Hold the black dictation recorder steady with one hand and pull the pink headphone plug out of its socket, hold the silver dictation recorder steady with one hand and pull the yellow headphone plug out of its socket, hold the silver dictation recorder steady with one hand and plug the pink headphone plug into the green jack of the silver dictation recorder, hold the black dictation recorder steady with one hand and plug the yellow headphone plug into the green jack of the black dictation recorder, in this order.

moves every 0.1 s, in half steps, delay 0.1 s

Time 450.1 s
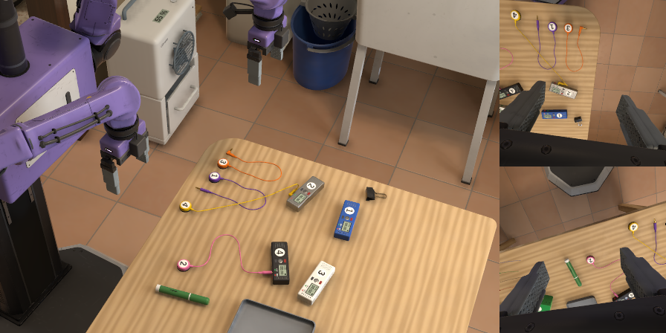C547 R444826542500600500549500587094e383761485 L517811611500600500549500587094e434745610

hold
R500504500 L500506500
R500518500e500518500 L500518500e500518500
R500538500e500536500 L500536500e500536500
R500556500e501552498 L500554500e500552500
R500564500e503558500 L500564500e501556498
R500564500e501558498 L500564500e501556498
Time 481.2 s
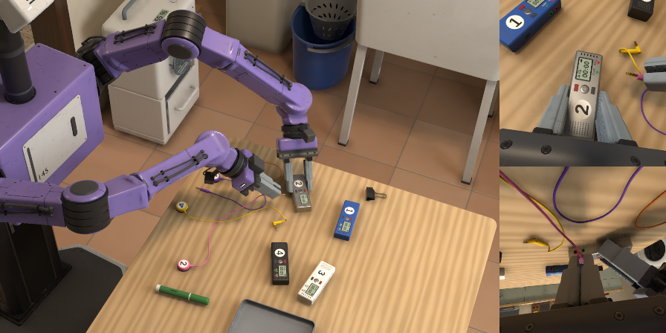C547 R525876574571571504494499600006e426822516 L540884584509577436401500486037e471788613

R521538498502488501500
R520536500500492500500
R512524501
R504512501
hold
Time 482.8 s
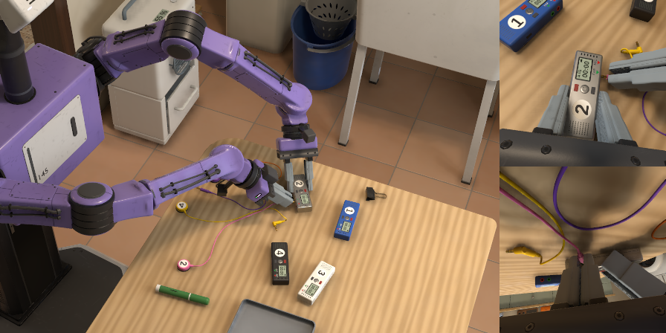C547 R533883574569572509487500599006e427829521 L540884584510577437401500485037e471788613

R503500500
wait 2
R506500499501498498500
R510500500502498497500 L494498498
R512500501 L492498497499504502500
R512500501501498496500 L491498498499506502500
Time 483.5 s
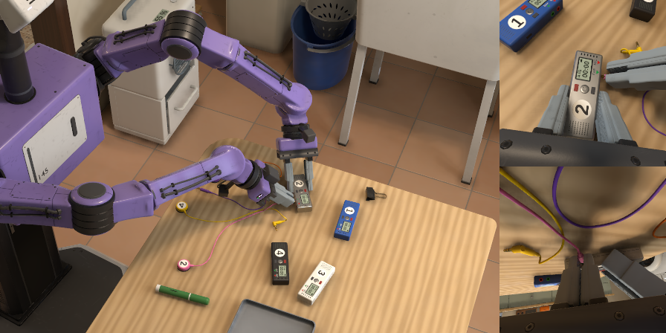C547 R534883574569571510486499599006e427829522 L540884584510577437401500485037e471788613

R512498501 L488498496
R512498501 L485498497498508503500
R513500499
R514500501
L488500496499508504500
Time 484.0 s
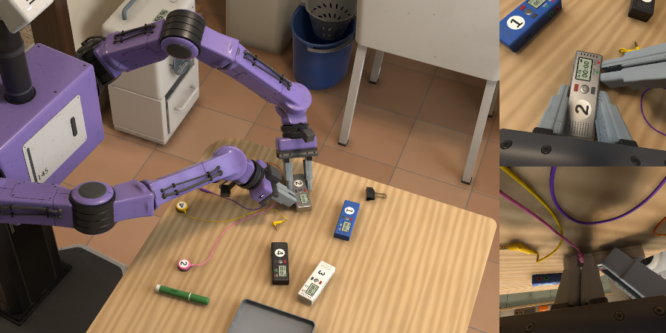C547 R535883575570571511485499599006e427830523 L540884584510577437401500485037e470788613

R514500501
R512500501501502496500
hold
R507500500501500496500 L488502496498508503500
R506500499500500497500 L492502497499504502500e501504496
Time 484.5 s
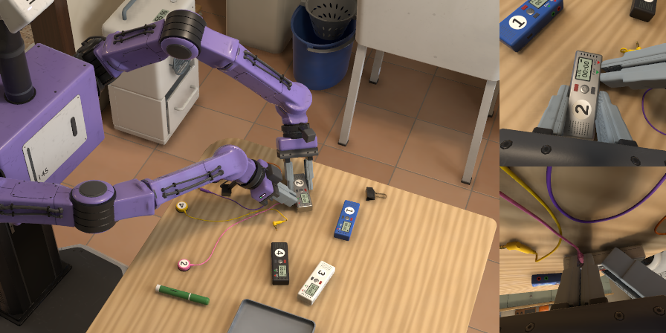C547 R535883575570571511486499599006e427830524 L540884584510577437401501485037e470788613

R503502500 L495502496499502502500
R501502498500500500500 L500500497500500500500
R500500500
hold
hold
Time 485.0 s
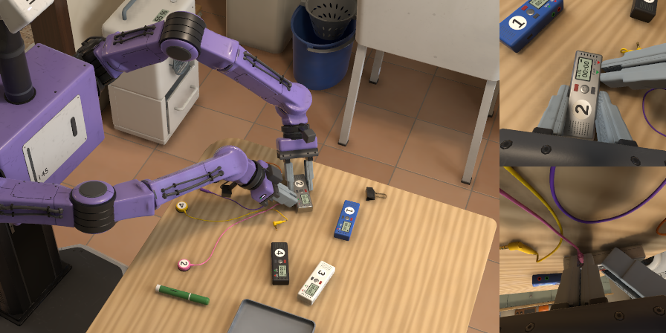C547 R535883574570571511486499599006e427830523 L540884584510577437401501485037e470788612

R499500502500500500510
R499500502500500500508
hold
L500500500
R498498499
R497484498
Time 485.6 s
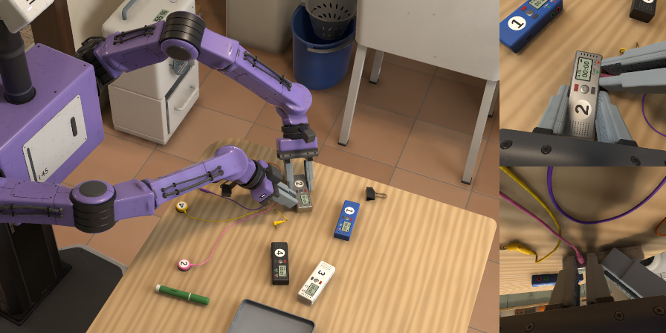C547 R535883575570571510486500599014e427830524 L540884584510577437401500485037e470788613

R494470495
R482454484500494503500
R470450470499488504500
R459462450498482509500 L500494500500506500500
R455482440496478512504 L501490498500512500500
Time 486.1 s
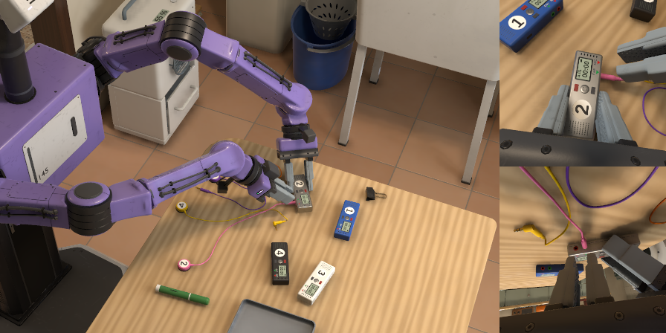C547 R532876572568572513482500598014e427826518 L540884584510577437401500485037e470789613

R461496444497478510500 L504492498500524500500
R471502459498482509500 L507496498499534502500
R483502475498490506500 L508498499499542502500
L510500500499544502500
L510498500498544499500e531546515
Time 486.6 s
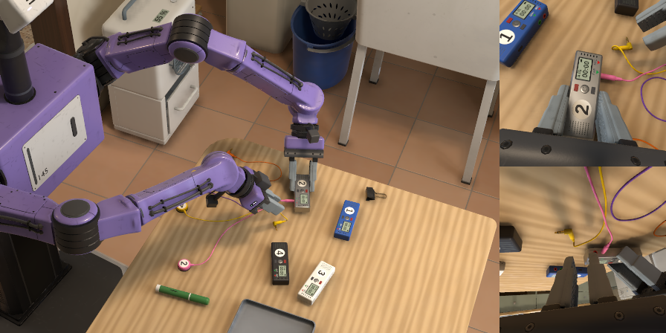C547 R526875563562576520470500595018e423823505 L542883583496577436400500506037e474792615

L508498499498544499500
L507498498498544499500
L508500499500546500500
L509500502500544500500
L508502503500540500500
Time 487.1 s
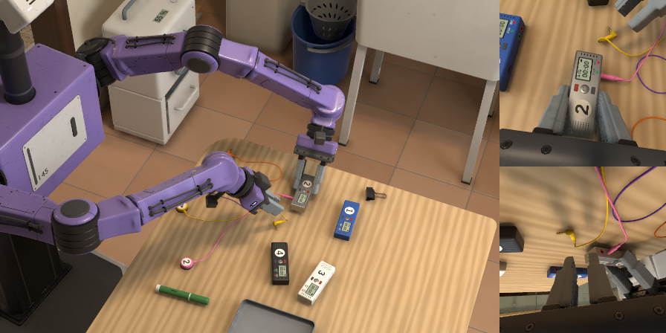C547 R525875562561577519470500595018e423823505 L543883583475576440408500538037e481803619

L506504502500530500500
L503508502500520500500
L502508501
hold
hold
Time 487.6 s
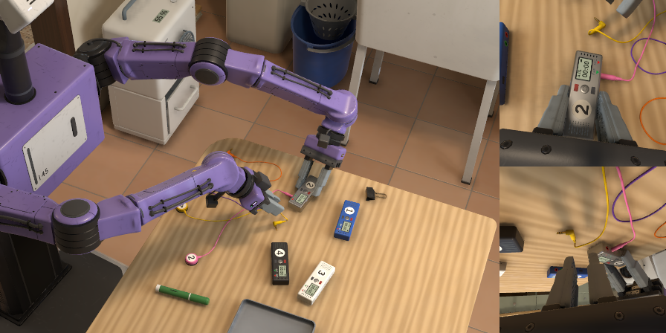C547 R526875562561577519470500595018e423823505 L545884583465577446416500554037e485814622

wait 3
L500500497
hold
L498500496
hold
hold
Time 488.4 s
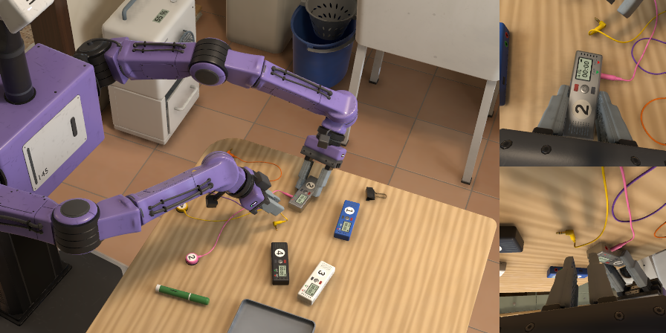C547 R525875562561577519470500595018e423823505 L544884583465577446416500554037e485814622

hold
L500500500499502502517
hold
hold
hold
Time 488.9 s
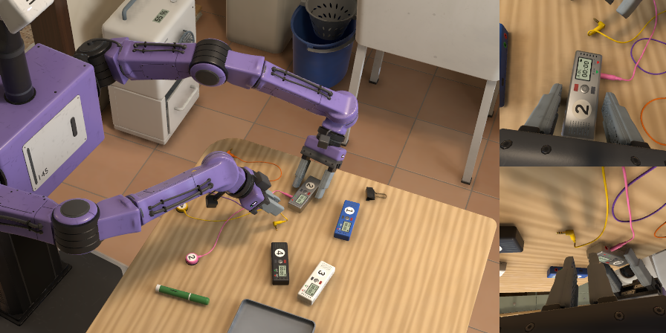C547 R525875562561577519470500595018e423823505 L544885583464576446416500555054e485815622

L500496500
L500480500
L499460494501498498500
L499442472501490498500
L495436439500480500500
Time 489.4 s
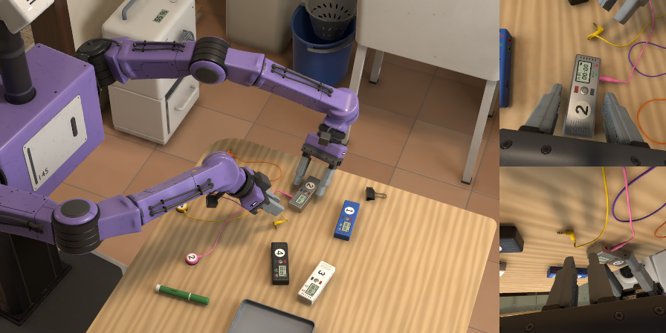C547 R526875562561577519470500595018e423823505 L545881583465576446416500554054e485813622

L491454397500466500500e464442444
L489476363500454500506
L489494343500448500500
L491502340500446500500
L490504351500448500500
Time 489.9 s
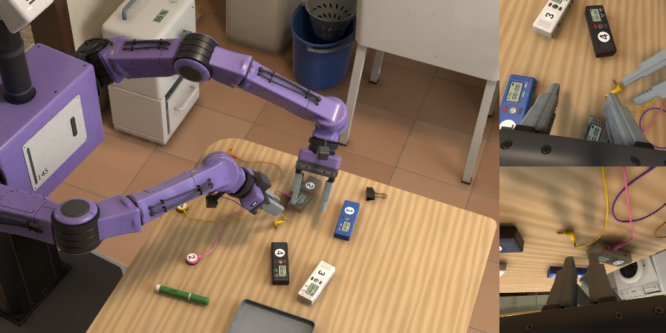C547 R525875562561577519470500595018e423823505 L543874558481576438404499529060e478802611

L491502367498454499500e450492426
L493502398500464497500
L494500426498474499500
L498502459500484500500
hold
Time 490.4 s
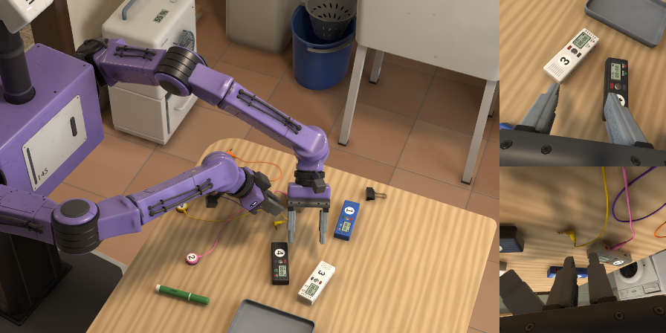C547 R525875562561577519470500595018e423823505 L541874535499576435400500502060e469801597

hold
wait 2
L508498499
L516498499
L523498499501498498500
L520500500
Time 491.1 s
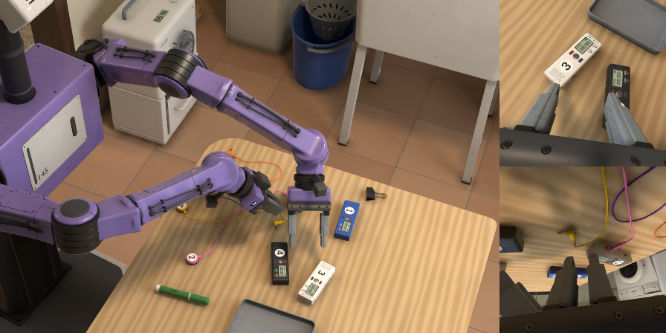C547 R525875562561577519470500595018e423823505 L542874533500576435400500500060e469802596

L514500501
hold
hold
hold
hold
hold
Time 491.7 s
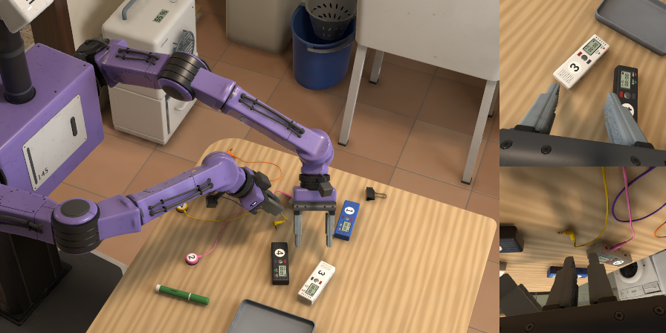C547 R525875562561577519470500595018e423823505 L545874534501577436400500499060e470804597

R511510495
R519522491500498500500
R522538491
R515546493
R508544496
R502538497
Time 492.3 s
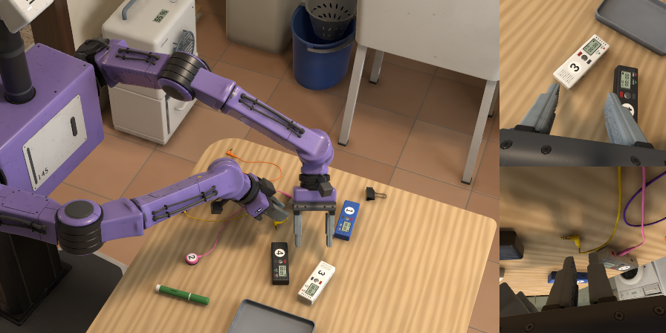C547 R528880561561577520469500595018e424827507 L545874533501577436400500499060e470804597

hold
R500512500
hold
hold
hold
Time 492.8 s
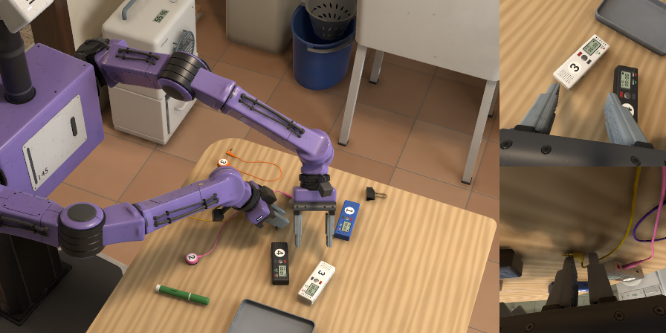C547 R529885561561577520469500595018e424829507 L545874533501577436400500499060e470804597

R499500502500500500482
hold
hold
hold
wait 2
R498478499
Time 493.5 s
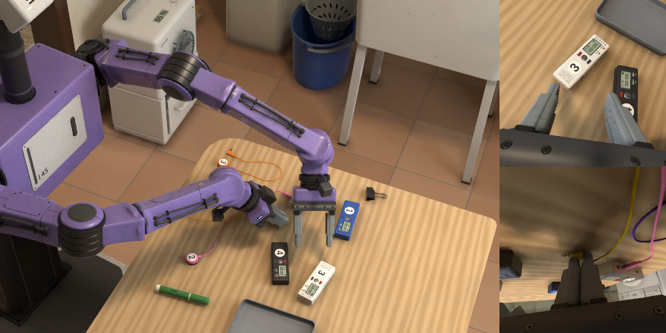C547 R529885561561577520469500595006e424829507 L545874533501577436400500499060e470804597

R491458496
R464442481
R433444466e464460421
R407450454
R398460450
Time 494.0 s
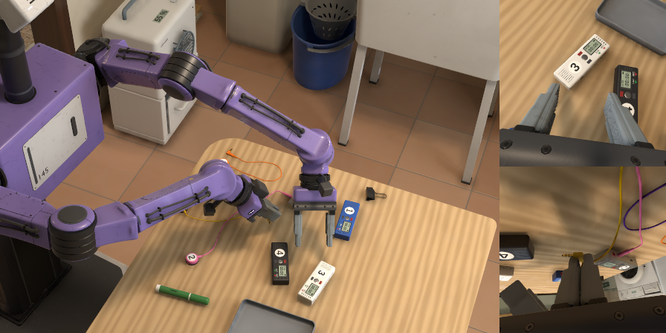C547 R522876558562576519470500595006e421824501 L545874534501577436400500499060e470804597

R410472457
R432482468
R461492482
L500500500
R494500498
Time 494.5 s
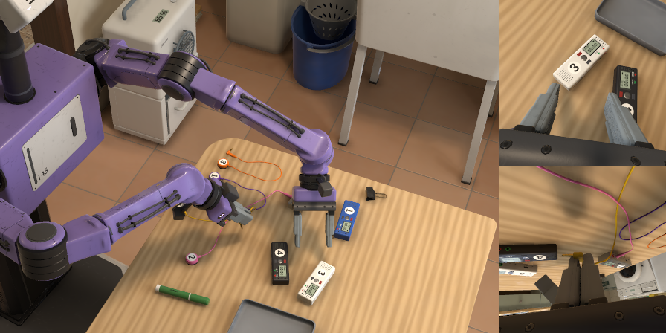C547 R507871550561576520469500595006e411818485 L545874533501577436400500499060e470804597

hold
hold
R500500500
Re499490502
Re499460512
Re497434520
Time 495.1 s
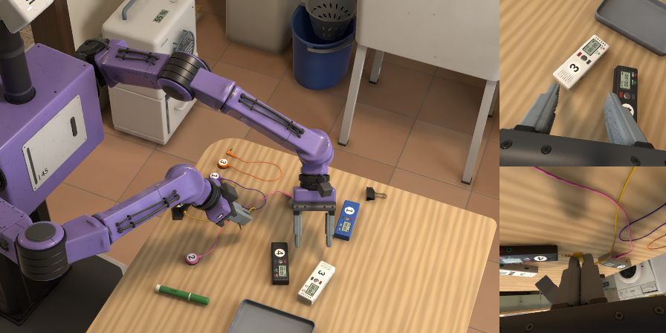C547 R507871550561577520469500595006e410817485 L545874533501577436400500499060e470804597

Re496420529
Re496416539
Re497420545
R517498497500498493500e500438544
R534498498500496483500e507468535
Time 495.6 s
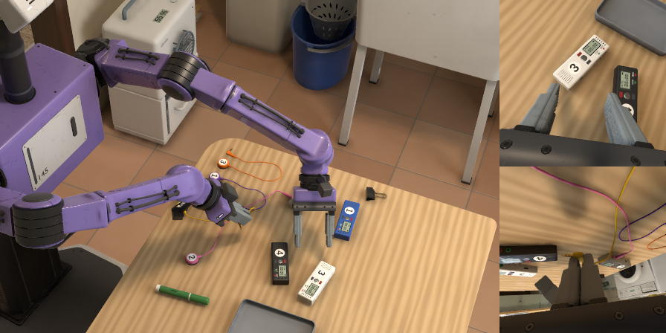C547 R507871550561576520469500595006e410802491 L545874533501577436400500499060e470804597

R551498498500494473500
R556498499500490470500
R556498501501486468500
R552496503501482468500
R546494504500480470500
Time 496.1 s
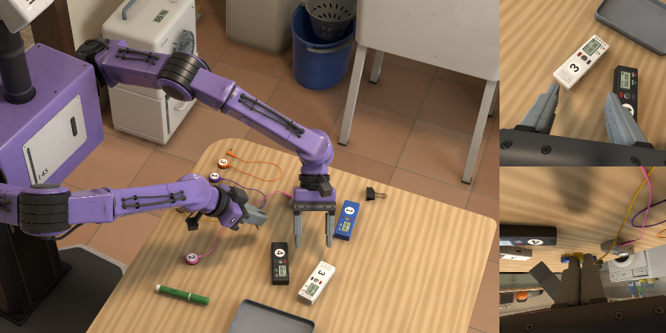C547 R517871550573564524464506593006e412800496 L545874533501577436400500499060e470804597

R540494502499476472500
R530494502497472473500
R523496502498468476500
R513498502496464482500
R504502501493462485500
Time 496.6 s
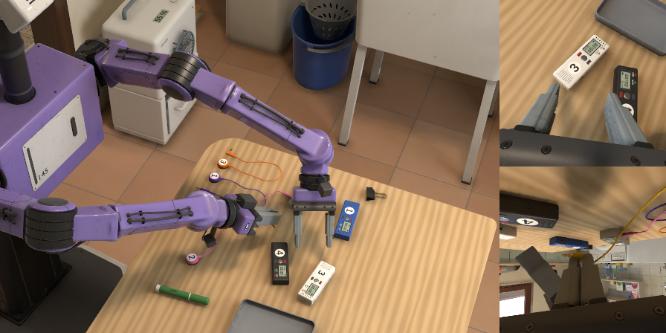C547 R525870551578550538449516584006e414808494 L545874533501577436400500499060e470804597

R495502496492460491500
R485506489489460495500
R476508482486458502500
R468514476484460508500
R461514469481460513500
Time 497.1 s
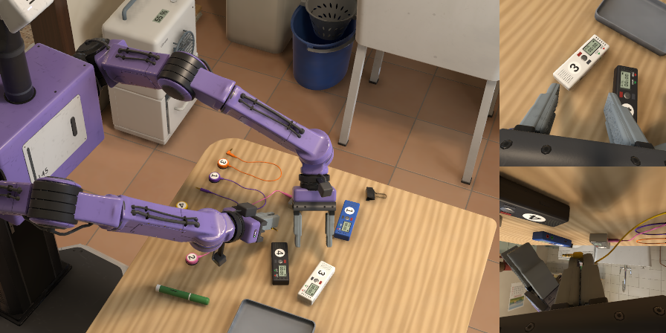C547 R523871549566550556428524565006e416802501 L545874533501577436400500499060e470804597

R456516462480462517500
R452514455479464519500
R451514449477468521500
R450512443475472524500
R449508441475476524500
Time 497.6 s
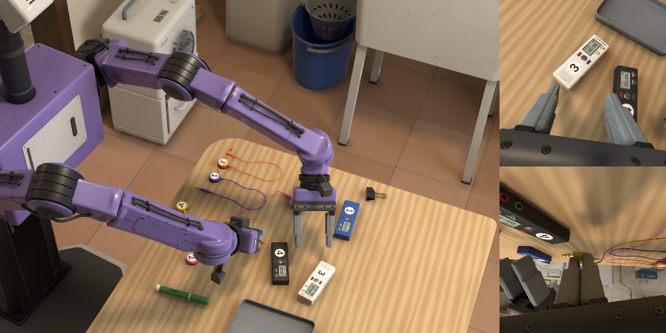C547 R513874540544565562411522540006e416798506 L545874533501577436400500499060e470804597

R463502453479484519500
R477502473
hold
R498500499499498502500
hold
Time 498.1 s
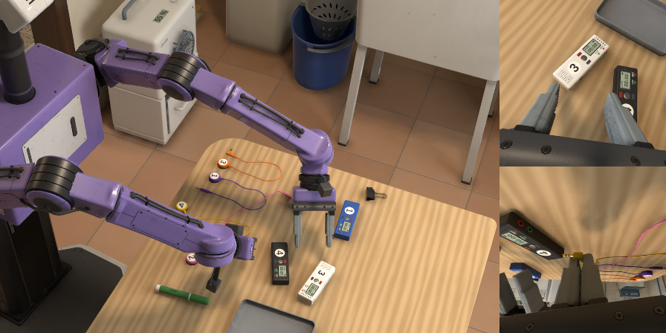C547 R507875533531576557406516530006e415796508 L545874533501577436400500499060e470804597

hold
hold
R504508501501500498500 L480500500
R507516500 L457500501
R506516499 L427500501
L410500501e450424501
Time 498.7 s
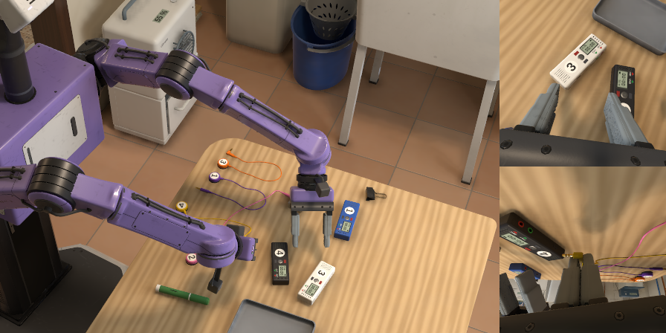C547 R508876533531576558406516529006e416797508 L542874533501577436400500499060e469802596

L413500501e459430512
L428500500500502500500e475444521
L457500501
L480500500
hold
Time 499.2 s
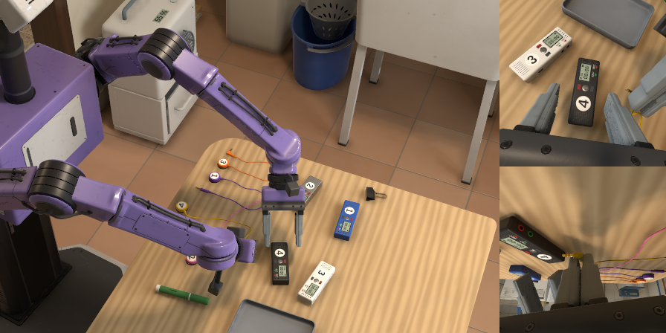C547 R508877533531575558406516529006e416798507 L527874533501576435400501499060e461788598

hold
hold
hold
hold
L500512500
L500526500
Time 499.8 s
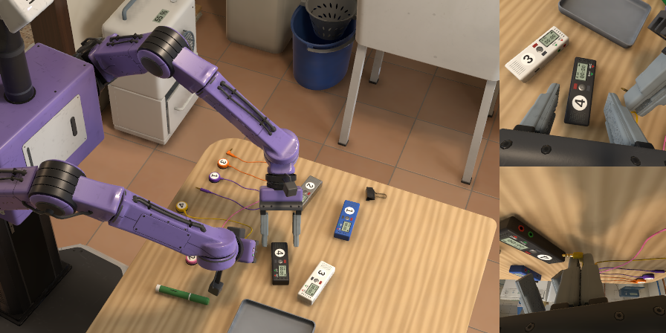C547 R508877533531575558406516529006e416798508 L526874533501576436400501499060e461788598

L500540500
L501546498499498502500
L501542498
L500534500
L502522501500500500500
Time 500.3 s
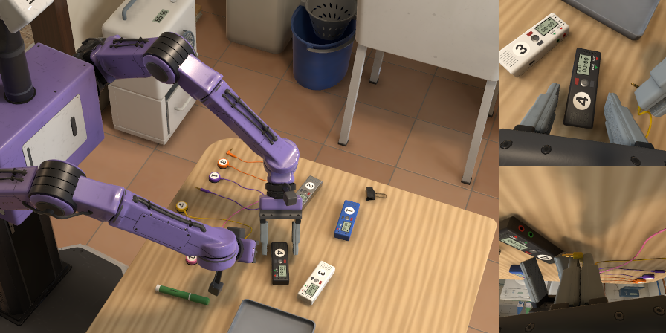C547 R508877533531575558406516529006e416798508 L526883533500576435400500499060e463792598

L500510503500502500460
L499498504500506500460
L497492508500510500460
L496490512500520500490
L493494517500530500490
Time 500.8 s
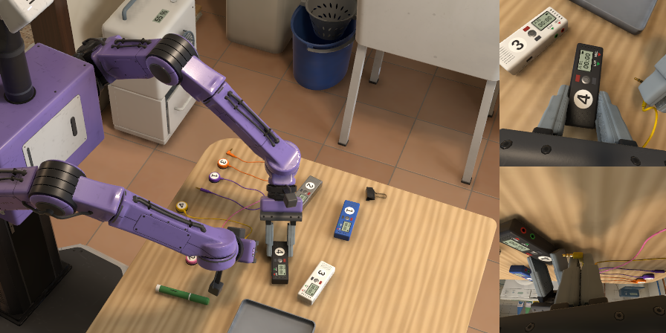C547 R508877533531575558406516529006e416798508 L526884534498576435400500502037e465793598

L493498520500538500490
L492500521500538500500
L494502518500530500500
R500500503 L496504512500522500500
R506510512 L497506508
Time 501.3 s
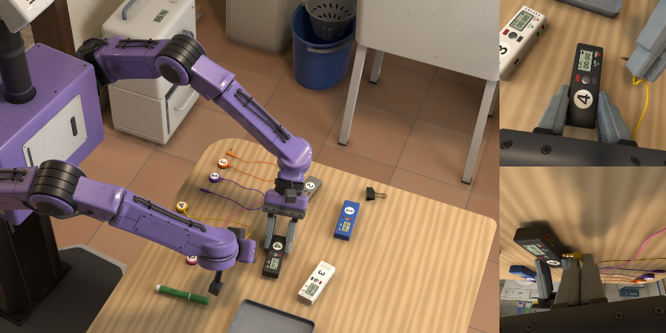C547 R508877533531575558406516529006e416798508 L525884538484576437403500525037e469796601

R512520521e514516518 L498504503
R516534519
R515536511
R510528503
hold
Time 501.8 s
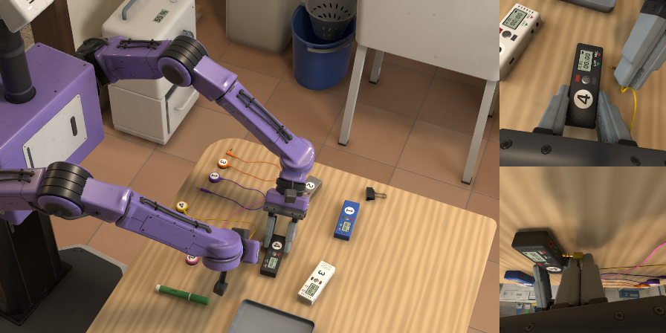C547 R511882536531575558406516529006e419802510 L525884539481576438404500530037e471797602

hold
hold
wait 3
R505500496498498499500
R510500493500496497500
R516500492500496497500
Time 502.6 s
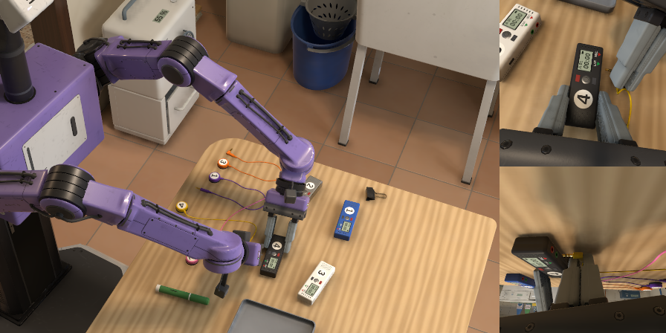C547 R511883536531575558406516529006e420803510 L525884538481576439404500530037e471797602

R518500493500496497500
R516500495500496500500
R516498495498496499500
hold
R508498496500498497500
